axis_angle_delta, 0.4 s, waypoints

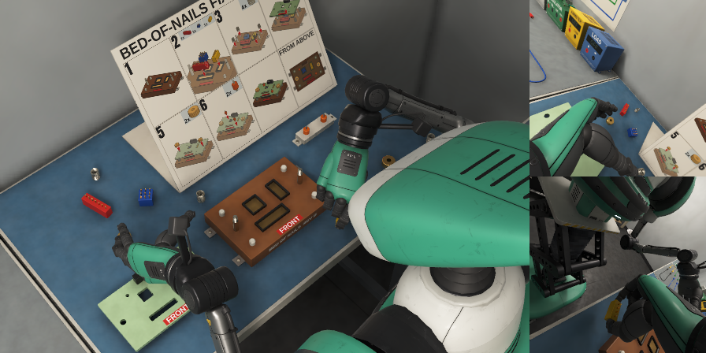R 321 -131 63, 7 9 -99, -48 87 4, 20, tips 15 22 124, 15 69 125, 6 45 63, -10 42 56, -22 41 51. L 518 125 112, 63 -67 -40, -64 -74 22, 96, tips 15 12 123, 21 -106 124, 4 -106 125, -13 -107 122, -28 -104 102. Camera -102 498 1156, 42 -43 -80, -73 -68 -1

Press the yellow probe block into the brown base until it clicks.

right position: 1.5 1.8 0.8; rotation: 0.02 0.02 1.00 17.8; gripper: 0.5; thumb: 0.2 2.2 -0.6; index: 0.4 -1.9 -0.6; middle: 0.0 0.0 0.0; ring: 0.0 0.1 -0.1; little: 0.0 0.0 0.0
left position: 0.0 0.0 0.0; rotation: -0.41 -0.51 -0.76 0.1
